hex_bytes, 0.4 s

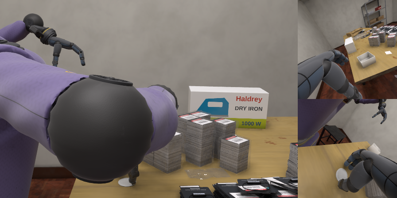R -44 300 618, -1 100 1, -48 -1 88, 39, tips 17 13 105, 26 68 107, 7 68 107. L -292 113 1109, 22 94 -26, -96 16 -21, 83, tips 17 11 104, 26 -92 107, 7 -92 107. Camera 326, 0 21 98, 100 -1 0

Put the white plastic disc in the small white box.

7F080A89380F7F17FED2680183B8018007AD8008007AD8008008047FE800800800000800800800800800800800800800
